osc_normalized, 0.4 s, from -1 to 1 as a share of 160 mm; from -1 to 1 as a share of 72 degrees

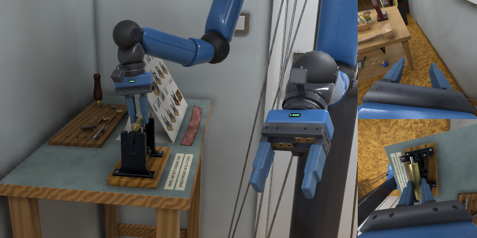R 477 -41 149, -9 13 -99, 87 -47 -14, 22. L 433 532 231, 61 55 -57, 55 -81 -18, 66. Base. Camera 776 984 514, -35 -88 -32, -93 37 1

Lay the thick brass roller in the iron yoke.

[0.002, 0.007, -0.140, -0.042, -0.074, -0.008, 0.99, 0.000, 0.000, 0.000, 0.000, 0.000, 0.000, -0.40, 0.000, 0.000, 0.000]
